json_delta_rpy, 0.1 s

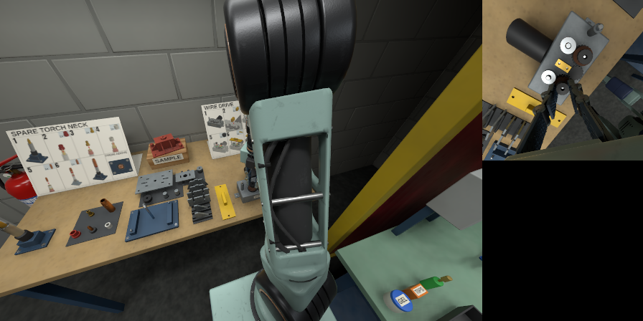R 411 -69 947, 0 0 -100, -66 -75 0, 24. Base. Camera 0 111 1478, 71 -22 -67, -29 -96 0

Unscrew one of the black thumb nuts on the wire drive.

{"arm": {"rotation": {"roll": 0.0, "pitch": 0.2, "yaw": 11.3}, "grip": 0.00}}
